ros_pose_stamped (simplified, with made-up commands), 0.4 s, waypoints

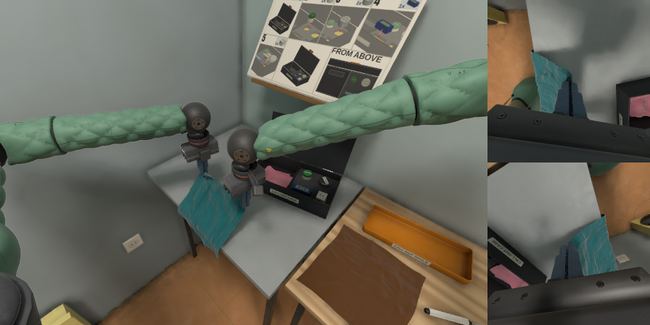R 573 191 143, 0 0 -100, -82 58 0, 2. L 661 378 142, 0 0 -100, 79 -62 0, 3. Base. Head 20 39. Camera 144 36 675, 72 27 -64, 35 -94 0
right_pose: {position: {x: 0.5726, y: 0.1912, z: 0.1428}, orientation: {x: 0.459, y: -0.888, z: 0.001, w: 0.002}}
right_gripper: {position: 0.0019}
left_pose: {position: {x: 0.6606, y: 0.3783, z: 0.1423}, orientation: {x: -0.899, y: -0.438, z: 0.000, w: 0.002}}
left_gripper: {position: 0.0025}
base: {forward: 0.0000, left: 0.0000, turn_left: 0.000}
head: {pan: 0.355, tilt: 0.679}

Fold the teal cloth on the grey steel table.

right_pose: {position: {x: 0.6450, y: 0.1565, z: 0.1102}, orientation: {x: 0.459, y: -0.888, z: 0.001, w: 0.000}}
right_gripper: {position: 0.0001}
left_pose: {position: {x: 0.7338, y: 0.3446, z: 0.1099}, orientation: {x: -0.899, y: -0.438, z: -0.002, w: 0.001}}
left_gripper: {position: 0.0050}
base: {forward: 0.0001, left: -0.0001, turn_left: 0.000}
head: {pan: 0.356, tilt: 0.676}
